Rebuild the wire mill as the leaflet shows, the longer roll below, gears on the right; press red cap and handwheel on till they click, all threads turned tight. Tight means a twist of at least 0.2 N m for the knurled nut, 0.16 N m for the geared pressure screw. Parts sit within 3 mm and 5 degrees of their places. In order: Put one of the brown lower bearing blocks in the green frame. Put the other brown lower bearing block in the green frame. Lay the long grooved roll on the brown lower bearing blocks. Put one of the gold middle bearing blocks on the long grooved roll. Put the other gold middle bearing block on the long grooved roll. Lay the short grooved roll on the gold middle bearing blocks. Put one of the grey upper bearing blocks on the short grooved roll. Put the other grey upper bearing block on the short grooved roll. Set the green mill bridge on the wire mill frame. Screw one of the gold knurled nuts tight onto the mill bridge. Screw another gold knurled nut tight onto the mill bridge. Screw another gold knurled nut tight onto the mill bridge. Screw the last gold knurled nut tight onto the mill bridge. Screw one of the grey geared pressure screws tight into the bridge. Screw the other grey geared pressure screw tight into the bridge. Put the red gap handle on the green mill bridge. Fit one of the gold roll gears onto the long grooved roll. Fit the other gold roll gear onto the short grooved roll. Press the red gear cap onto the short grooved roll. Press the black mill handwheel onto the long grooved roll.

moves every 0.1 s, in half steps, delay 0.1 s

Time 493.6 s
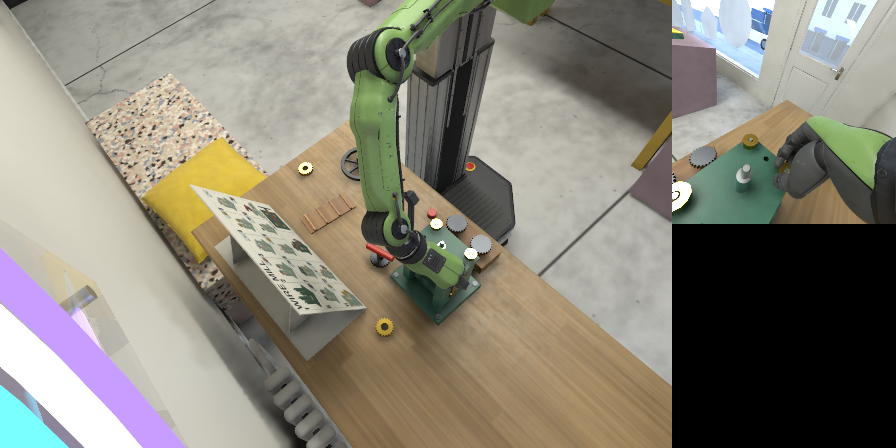C559 R528717341513597519582499443011t516535623i524555624m505567624r490543556e500629401

R499502498500500500500
hold
hold
Rt505527488i498493497
R499502498500500500500
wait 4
Rt502515495i499496499m501490497
Rt500501500i500499500m500499500
Rt500499500i500501500m500501500
Rt500498500i500502500m499502500
Rt500497500i500504500m499503500
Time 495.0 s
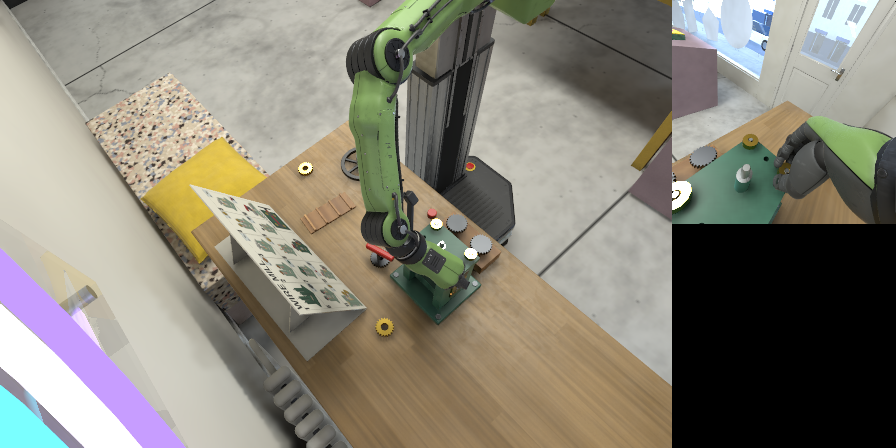C559 R528717341514597518583499444014t515533624i524556624m505568625r490543556e499629401

Rt500492500i501511500m500508500r500499502
Rt500490500i500515500m501509500r500499505
Ri499515500m501504500r500498507
Ri499507501m501498501r500498506
Rt500499501i499500501m500495501r500499505
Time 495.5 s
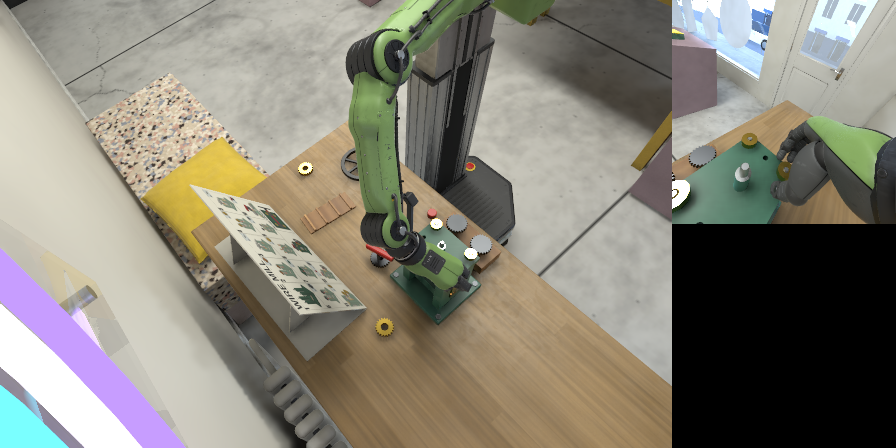C559 R528717340514597518583499444036t515523624i524572624m506577625r490541560e499629401

R502500499498494504500t500499501
R500500496489478509500i500498500m500498500r500500502
R498498497481464511500
R500498500480458509500
R502500503481458507500
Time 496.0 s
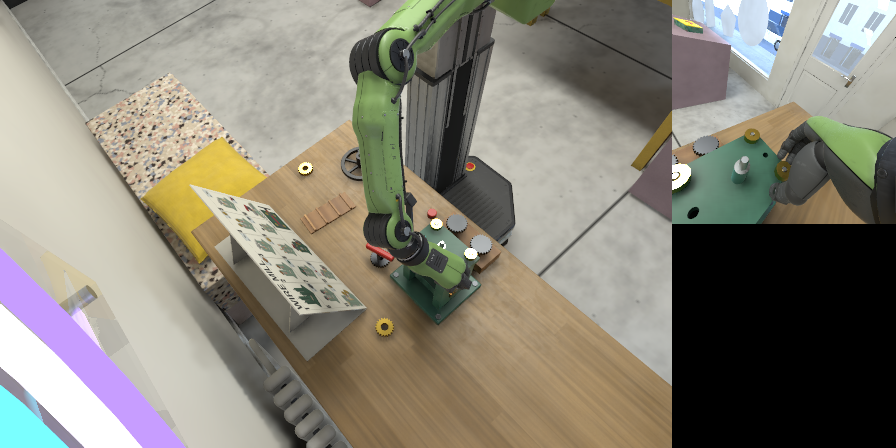C559 R528717340506599512590500456035t515522625i524572625m506572626r490540566e501628400

R500500504481460507500
R500500504480460505500
R500500504479458503500
R500500504484466500500
R499500503491482501500
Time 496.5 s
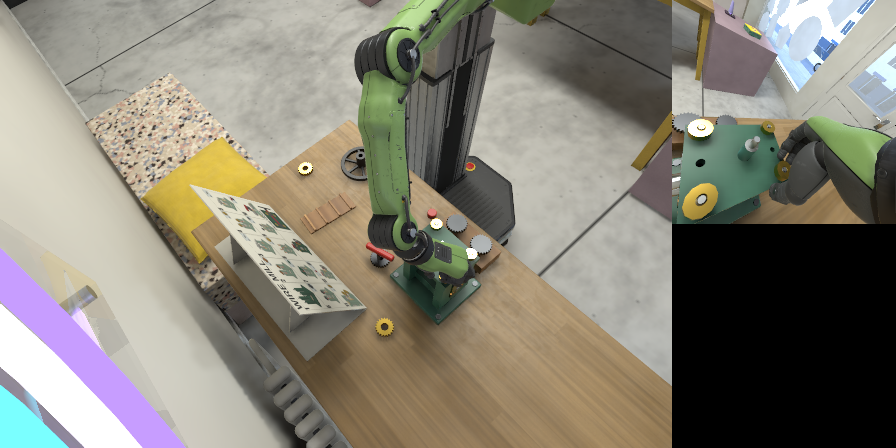C559 R528717340500600494600500494035t515521625i524571625m506572626r490540566e503627398

hold
R500500500
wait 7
Ri500501501
hold
hold
R500502500
Rt500504500i500495500m500496500
Rt500506500i500493500m500495500
